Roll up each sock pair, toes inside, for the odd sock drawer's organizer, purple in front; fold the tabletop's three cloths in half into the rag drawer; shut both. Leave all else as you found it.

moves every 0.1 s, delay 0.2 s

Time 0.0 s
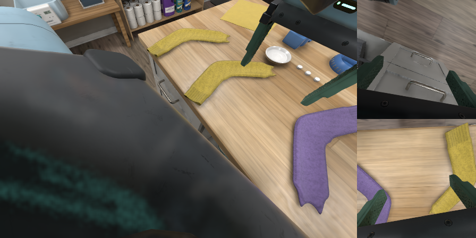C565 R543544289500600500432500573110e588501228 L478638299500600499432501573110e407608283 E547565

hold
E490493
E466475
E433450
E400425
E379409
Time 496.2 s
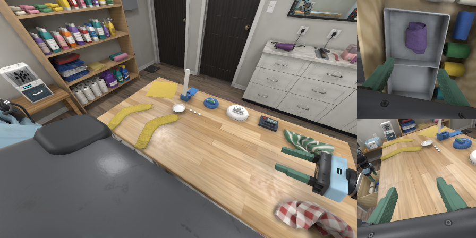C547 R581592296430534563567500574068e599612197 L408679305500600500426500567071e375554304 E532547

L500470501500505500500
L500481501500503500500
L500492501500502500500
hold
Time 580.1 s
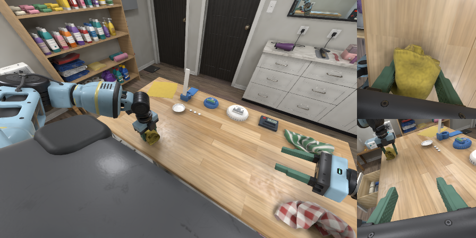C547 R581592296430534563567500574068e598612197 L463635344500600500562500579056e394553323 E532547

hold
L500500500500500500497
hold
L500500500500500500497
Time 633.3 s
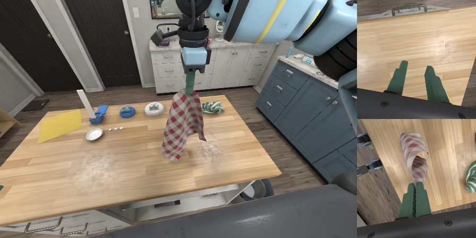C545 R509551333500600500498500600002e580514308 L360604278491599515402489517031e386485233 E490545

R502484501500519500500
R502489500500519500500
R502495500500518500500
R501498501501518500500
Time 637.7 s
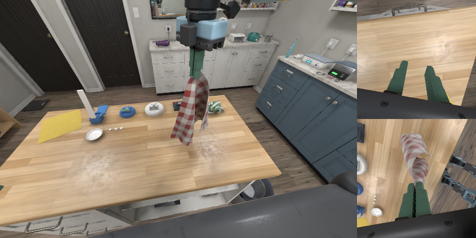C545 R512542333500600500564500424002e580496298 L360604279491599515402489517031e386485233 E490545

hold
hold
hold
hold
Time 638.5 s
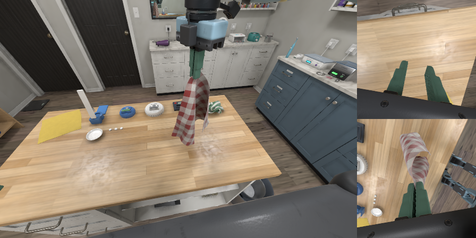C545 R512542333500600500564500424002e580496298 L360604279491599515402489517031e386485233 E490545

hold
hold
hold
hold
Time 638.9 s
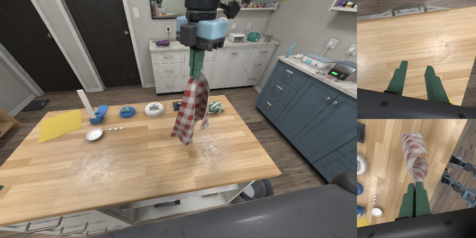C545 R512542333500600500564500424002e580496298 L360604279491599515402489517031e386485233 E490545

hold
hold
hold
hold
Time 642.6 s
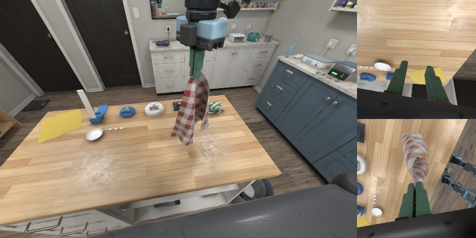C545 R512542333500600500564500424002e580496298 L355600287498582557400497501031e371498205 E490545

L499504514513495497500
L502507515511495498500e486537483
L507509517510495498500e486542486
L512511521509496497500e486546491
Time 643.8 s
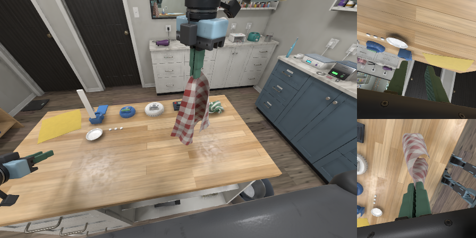C545 R512541333500600500565500424002e580496298 L376611314502559581401510495031e357546201 E490545

L572497526495522502500e504518546
L567496518496523503500e506513541
L558494511497522502500
L551493506497522502500
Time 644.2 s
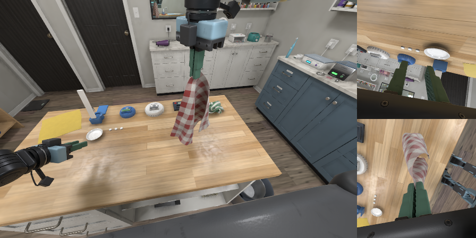C545 R512542333500600500564500424002e580496298 L406612327524564573403510523031e358559222 E490545

L548492502498522501500
L544491500500522500500e506499524
L540490499501521499500e506497523
L538487498501520499500e507498521
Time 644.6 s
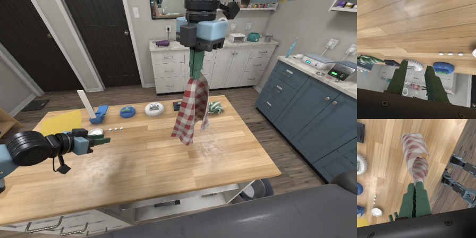C545 R512542333500600500564500424002e580496298 L429609329545567559416510553031e361561234 E490545

L535487496502519498500e507498519
L533485496503518497500e506497517
L530487495503517497500e506498516
L528484496504516497500e506497515
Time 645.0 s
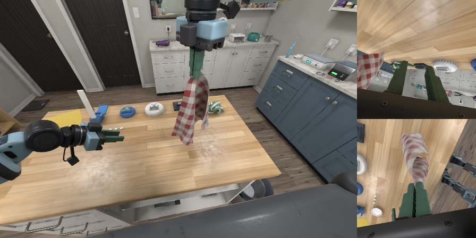C545 R512542333500600500565500424002e580496299 L445604328562564545435509576031e364560243 E490545

L526484496504514496500e506497513
L523485495504513496500e506497512
L521485495505512496500e505496511
L519486496504511496500e505497511
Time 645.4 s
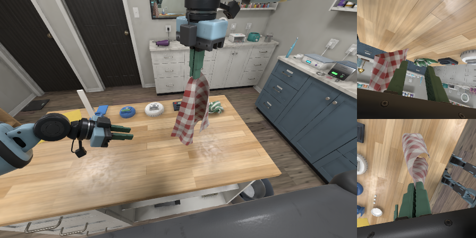C545 R512542333500600500564500424002e580496298 L457597326574558533455508589031e367558249 E490545

L517487497504510496500e505497510
L515487497504508496500e504497507
L513490496503507497500e504498506
L510491497503506498500e503498506
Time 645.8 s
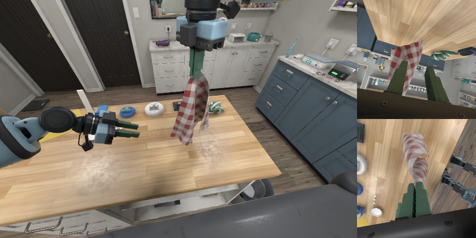C545 R512542333500600500565500424002e580496298 L465591324582552524470504595031e369557253 E490545

L508492498502505498500e502498505
L507495498502503498500e502499504
L504495499502502498500e501498502
L502498499e501499501
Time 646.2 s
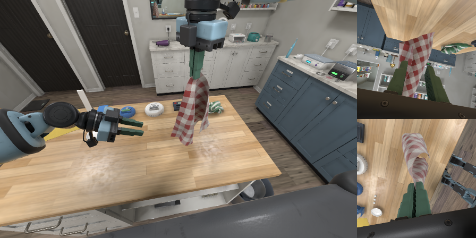C545 R512542333500600500565500424002e580496298 L469587323586548519478501597031e370556255 E490545

hold
hold
hold
hold
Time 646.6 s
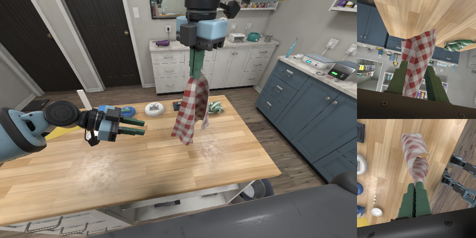C545 R512542333500600500564500424002e580496298 L470586323586547519479500598031e370556256 E490545

hold
hold
hold
hold
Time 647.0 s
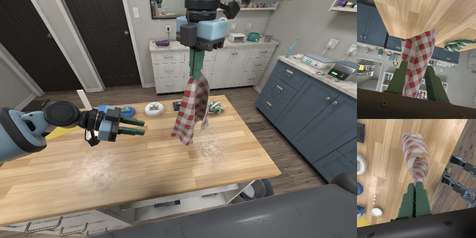C545 R512542333500600500564500424002e580496298 L470586323586547519479500598031e370556256 E490545

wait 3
L504503501500501499500
L510506502500502496505
L518512504501503493500
L524516505502504491504
L527518506502504490500
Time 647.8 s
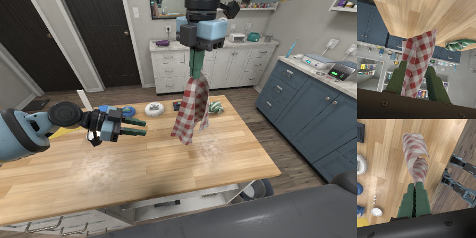C545 R512542333500600500564500424002e580496298 L473588324589543517481500598036e373561258 E490545

L528518506502503490500
L527515505501502492500
L524512504501502494500e518518510
L521509503
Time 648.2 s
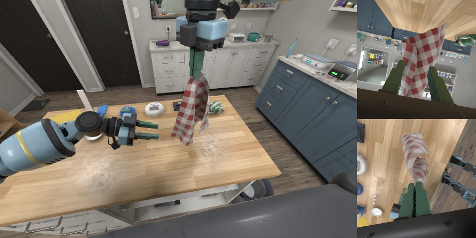C545 R512542333500600500564500424002e580496298 L485596326595530513486500599040e381574263 E490545

L519507502500500499497
L518505502
L516504502
L512503502
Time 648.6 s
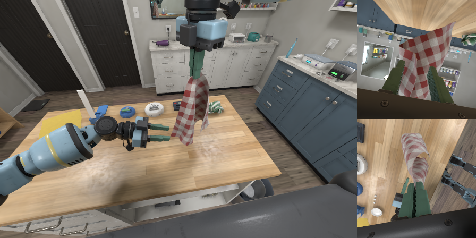C545 R512542333500600500564500424002e580496298 L494599327596526512488500599037e387578267 E490545

L508502501
hold
hold
L500500500500500500463
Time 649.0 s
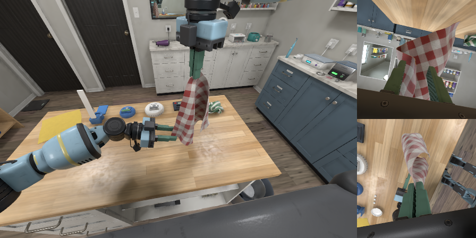C545 R512542333500600500565500424002e580496298 L498600328596526512488500599037e390579268 E490545

hold
hold
hold
hold
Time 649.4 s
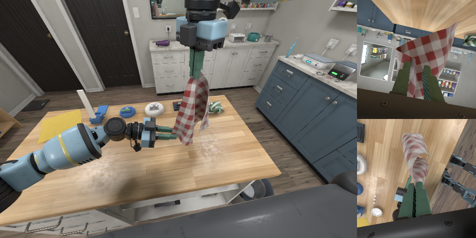C545 R512542333500600500565500424002e580496298 L498600328596526512488500599007e390579268 E490545

hold
hold
hold
hold
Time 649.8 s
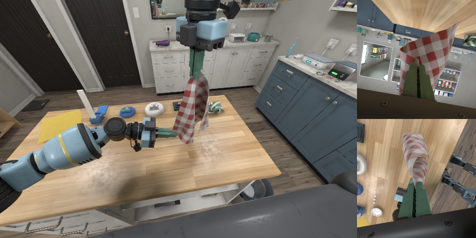C545 R512542333500600500564500424002e580496298 L498600328596526512488500599002e390579268 E490545

hold
hold
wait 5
R500500499500502501500 L494498498500500503500
R500500498499503502500 L488495495499500506500
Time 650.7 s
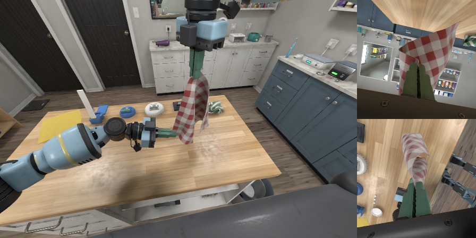C545 R512542333500600500564500424002e580496298 L498600328596526512488500599002e390579268 E490545

R501500496498503504500 L484492494499500507500
R501500496498504504500 L483492493499500508500e485473498
R501500496498504505500 L482490493498500509500e484469497
R501500496498504505500 L480488493498500509500e485469496
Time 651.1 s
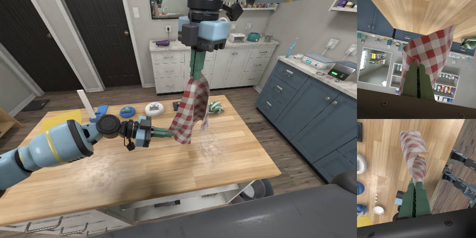C545 R512542332495600498560501420002e582497298 L492598326593535512487500599002e384570268 E490545

R501501495497505505500 L479488492499500510500
R500501495497505505500 L480486492499499511500
R501502495497505506500 L480484491498499512500
R501502494497506507500 L479484491498500512500
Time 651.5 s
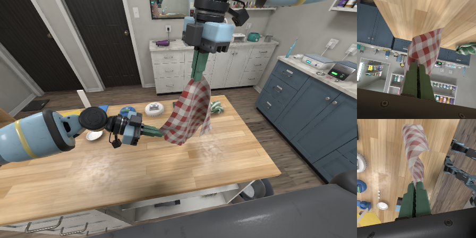C545 R513542330487599495555503416002e587498298 L483592322586549512486500599002e378556265 E490545

R502502494497506506500 L479483491498500512500
R501503495497506506500 L480482492498500512500
R501504495497506507500 L481481492498500513500e496470494
R501504494497506507500 L482482492498499513500e498470495
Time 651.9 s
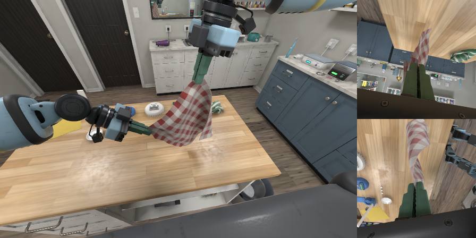C545 R513543328477597492547504412002e593500297 L474585319576564511486500599002e374544262 E490545

R501505494497506507500 L483481491498499513500
R501506494497506506500 L483481491498500513500
R501506494497505506500 L485480493498500513500
R501508494497505506500 L486481493498499513500
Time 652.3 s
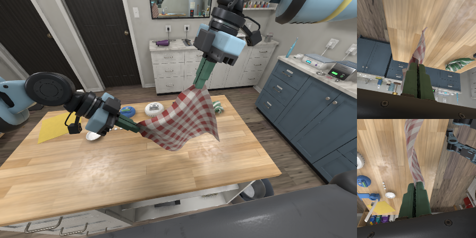C545 R513545325468594490539504408002e598503296 L467577315564576510484500599002e373535260 E490545

R502509495497506507500 L488482493498499512500
R502508495497506507500 L489482493498500512500
R501509495497505506500 L491483494498500512500
R501509495498505505500 L492484495498500511500e509478501
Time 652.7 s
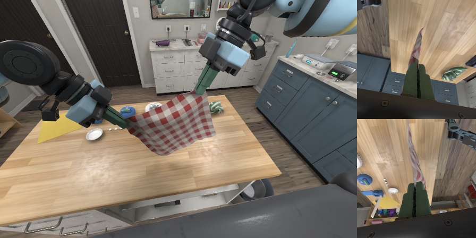C545 R514548323458590489531503405002e604506295 L461569312549587508484500599002e374526259 E490545

R501509495498505505500 L493485496498499510500
R501508495498505505500 L495486495498499510500
R501509496498504505500 L496488496499500509500
R501509497498504505500 L497488497499500508500
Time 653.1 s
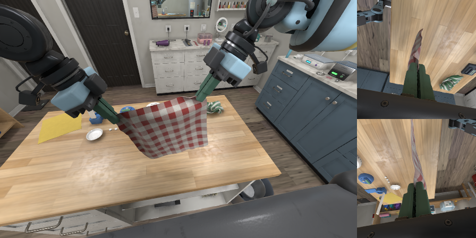C545 R514553320450586490523502403002e611511293 L458562310532595505483500599002e379515260 E490545

R501508497498503504500 L498490497499500507500
R501507497498503503500 L499492497499500506500
L499496498499499504500
R500502499
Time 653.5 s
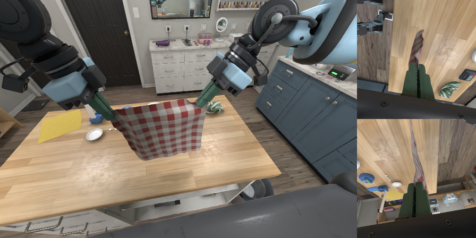C545 R515556319444582490519500402002e614514292 L457558309523597504483500599002e382511260 E490545

hold
R500500500
E501500
E513500
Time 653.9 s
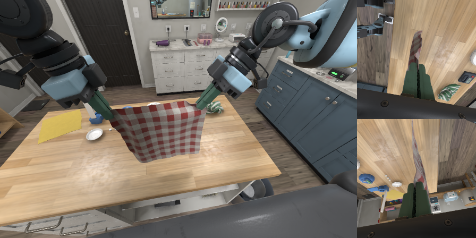C545 R515557319443582490517500402002e615515291 L457557308520598504482500598002e383510261 E490545

E530500
E542500
E537500
hold
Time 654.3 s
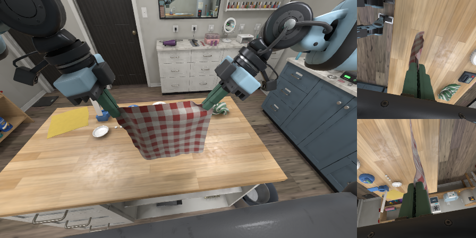C545 R521557317443582494510500401002e619515283 L462557311521598502489500599002e385510269 E494545

hold
hold
hold
hold
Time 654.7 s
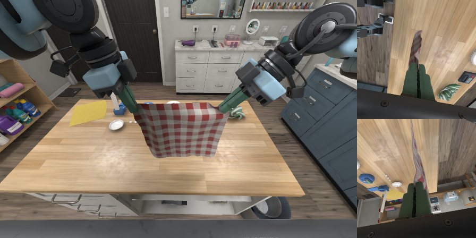C545 R530557315443582500500500400002e624515271 L471557315521598500500500600002e390510281 E500545

hold
hold
hold
R500503498 L500502498
R500507496499500500500 L500506496499500500500
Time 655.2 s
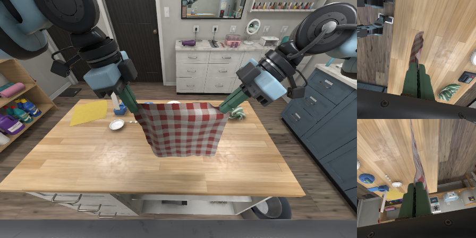C545 R530557315443582500500500400002e624515270 L471557315521598500500500600002e390510281 E500545

R501512493498500500500 L500512493498500500500
R501516491497500500500e503503498 L499516491497500500500
R500518492496500500500 L499518493496500500500
R500517497496500500500 L499517497496500500500e500506503
